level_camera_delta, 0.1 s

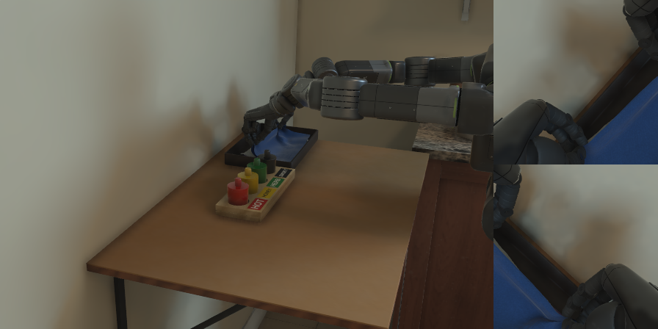R 102 573 1829, -18 98 6, -96 -19 20, 0, tips 17 38 123, 24 51 125, 3 44 123, -10 43 56, -22 42 51. L 34 575 1663, -17 98 7, 80 18 -57, 0, tips 17 -48 121, 24 -59 125, 5 -54 124, -10 -43 56, -22 -42 51. Base. Camera 1531, 0 36 93, 100 -1 0

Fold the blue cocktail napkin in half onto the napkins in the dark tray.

R499500500500500500500t500516493i497491496m502495497r500500500l500500500 L499501501500500501500t500489495i497510496m500507497r500500500l500500500 B500500500
